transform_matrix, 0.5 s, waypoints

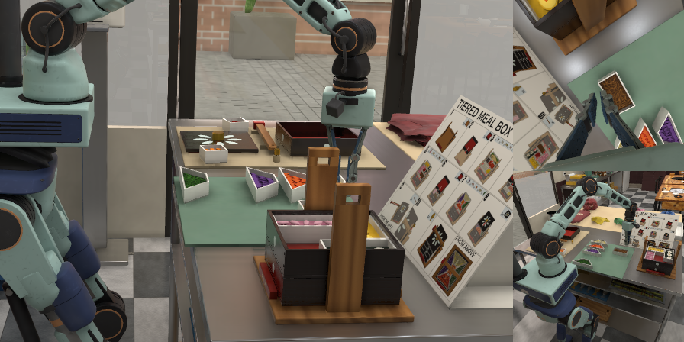R 582 -256 105, 1 2 -100, -96 28 -1, 11. Base. Camera 185 -1769 578, 14 95 -28, 99 -14 5
matrix: -0.282 -0.959 0.012 0.582 -0.959 0.282 0.022 -0.256 -0.025 -0.006 -1.000 0.105; gripper: 0.011
base: 0.000 0.000 0.000

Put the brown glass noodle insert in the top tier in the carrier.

matrix: -0.001 -1.000 0.000 0.572 -1.000 0.001 -0.005 -0.188 0.005 0.000 -1.000 0.077
